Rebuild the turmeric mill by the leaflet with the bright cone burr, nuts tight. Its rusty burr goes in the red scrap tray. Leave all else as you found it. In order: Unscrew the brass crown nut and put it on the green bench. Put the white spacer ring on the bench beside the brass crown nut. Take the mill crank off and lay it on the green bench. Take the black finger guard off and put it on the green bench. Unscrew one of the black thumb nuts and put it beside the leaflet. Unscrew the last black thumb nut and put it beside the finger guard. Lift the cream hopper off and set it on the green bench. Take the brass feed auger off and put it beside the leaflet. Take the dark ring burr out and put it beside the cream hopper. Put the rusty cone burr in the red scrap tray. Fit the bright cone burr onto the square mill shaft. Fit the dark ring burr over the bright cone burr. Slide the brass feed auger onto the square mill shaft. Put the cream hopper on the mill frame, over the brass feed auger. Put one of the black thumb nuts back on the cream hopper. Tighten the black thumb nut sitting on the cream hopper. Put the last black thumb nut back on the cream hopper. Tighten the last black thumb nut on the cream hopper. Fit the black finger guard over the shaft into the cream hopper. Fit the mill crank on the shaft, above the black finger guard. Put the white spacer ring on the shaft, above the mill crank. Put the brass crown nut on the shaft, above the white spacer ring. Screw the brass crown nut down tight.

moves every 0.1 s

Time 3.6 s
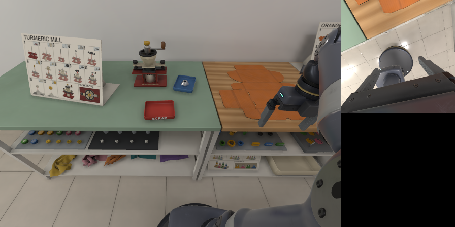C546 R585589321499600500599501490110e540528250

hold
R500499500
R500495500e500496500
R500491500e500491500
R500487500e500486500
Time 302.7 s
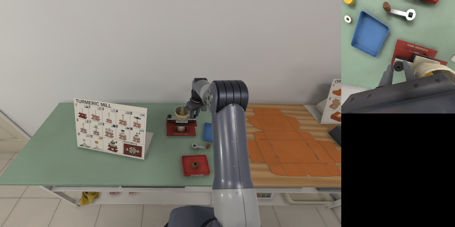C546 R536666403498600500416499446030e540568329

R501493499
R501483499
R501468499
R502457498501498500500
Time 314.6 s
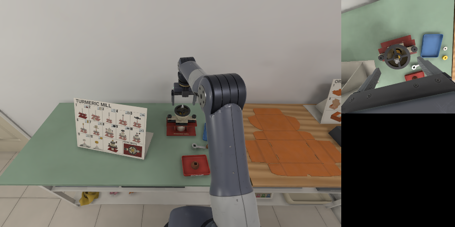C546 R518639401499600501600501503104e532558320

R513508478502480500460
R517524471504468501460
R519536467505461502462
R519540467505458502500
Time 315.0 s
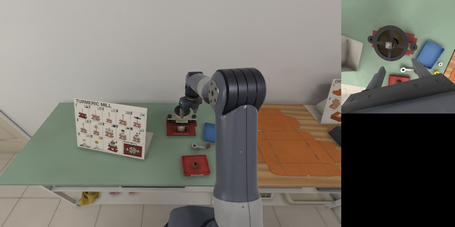C546 R526651388495600506585501552070e536550313

R517541469505458503500
R516540471504460503500
R515540471503461504500
R513539473502463504500
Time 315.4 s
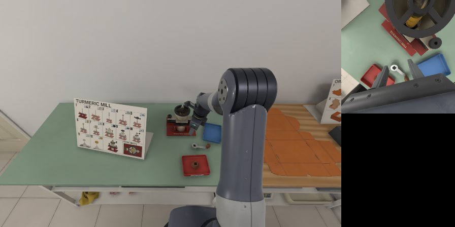C546 R532669376485599506541500591054e541550313

R513539473501463504500
R511537475501466504500
R508530481501478503500
R505520488500491501500
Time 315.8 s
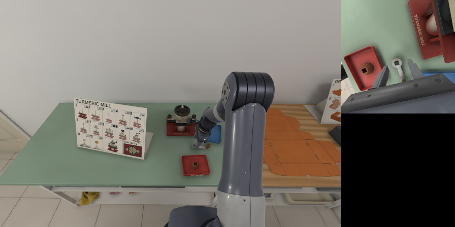C546 R536684367479598500502500600054e546556319

R503510494
hold
hold
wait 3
R499500500
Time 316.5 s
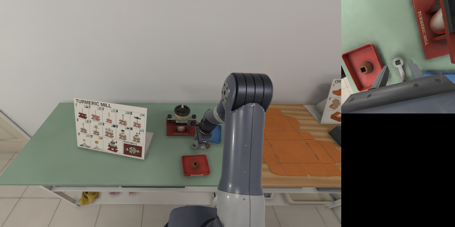C546 R537685366479598500501500600054e546557321

hold
hold
hold
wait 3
R498508498
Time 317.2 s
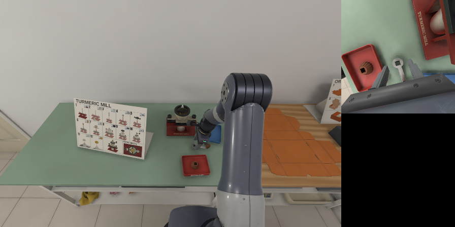C546 R536686366479598500501500600054e546558321

R496517498
R496521498
R497518499
R498510499
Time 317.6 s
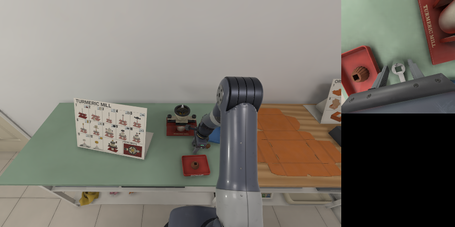C546 R535694366479598500501500600054e545563325

hold
hold
R500499499500500500463
hold
hold
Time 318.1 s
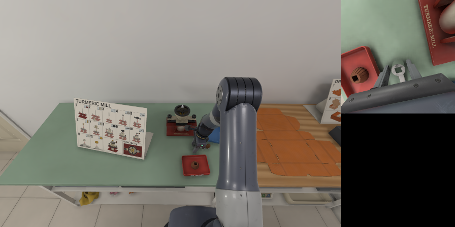C546 R535694366479598500501500600042e545563326

hold
hold
hold
hold
hold
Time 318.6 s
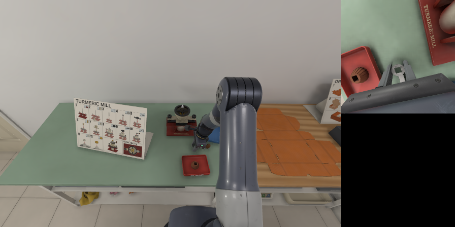C546 R535694366479598500501500600031e545563326

R501493499
R500483500
R500468501501499499500
R499454503500499497500
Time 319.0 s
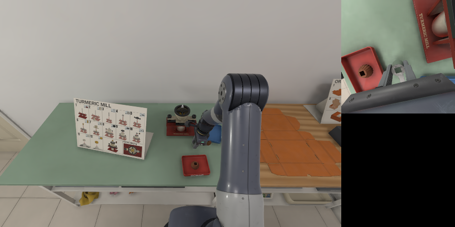C546 R534684366480598500500500600031e545558321

R497447507500499496500
R495444511500499495500
R493446517500500495500
R490447522500500495500
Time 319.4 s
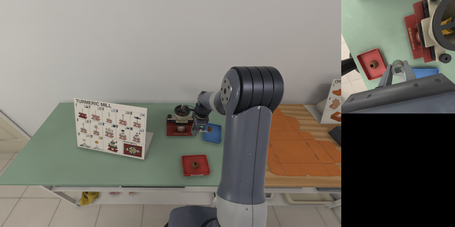C546 R532661373488599500499500600031e541548310

R488452527500499495500
R486456531500499495500
R483460536500499496500
R481466539500499496500
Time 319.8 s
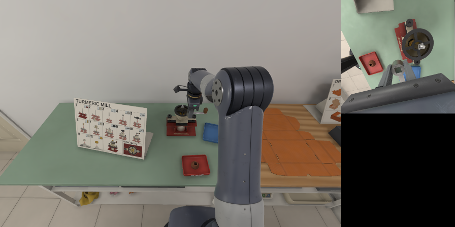C546 R525642387495600499497500600031e537548310

R481475540500499496500
R482484537500499496500
R487496526501500498500
R492504514
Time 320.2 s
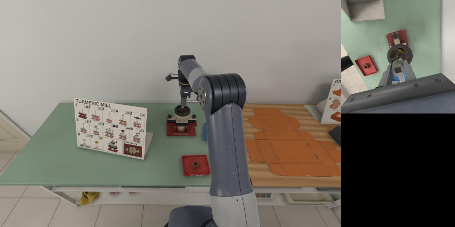C546 R518637401499600499497501600031e532558320

R498504505
R500501501
hold
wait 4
R502498499
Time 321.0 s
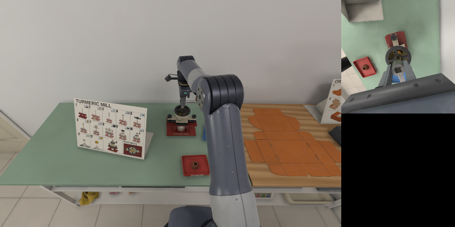C546 R517638402499600500497500600031e531560322

hold
hold
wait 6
R501504498500501499500
R502509498500502499500
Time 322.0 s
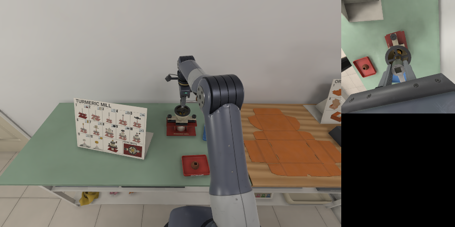C546 R517639402500600500497500600031e531560322

R502512499
R501512499
R501510499
R501506499
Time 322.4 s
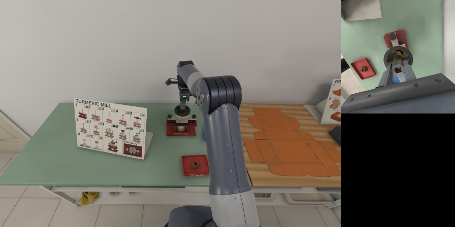C546 R518645402500600500499500600031e531561323

hold
R501500498
hold
hold
R501506498
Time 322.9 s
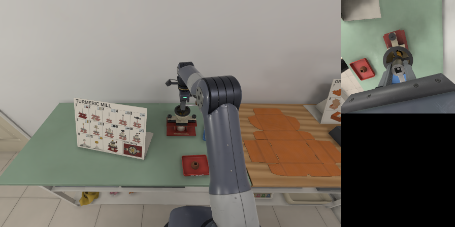C546 R518645402500600500499500600031e531561323

R501512498
R501513498
R501509498
R501505498
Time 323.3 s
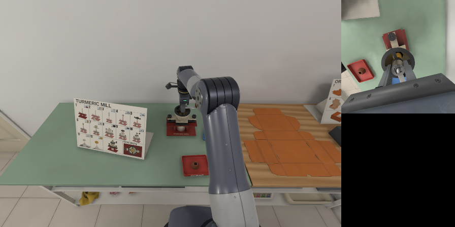C546 R518650402500600500499500600031e531563324

hold
hold
R501501498500500500511
hold
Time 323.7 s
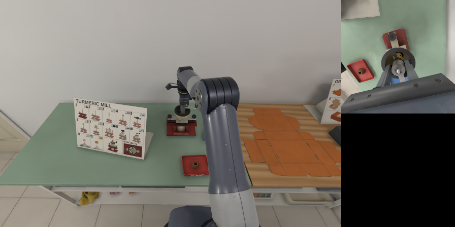C546 R518651402500600500499500600041e531563324

hold
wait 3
R500496499
R500490499
R501475499
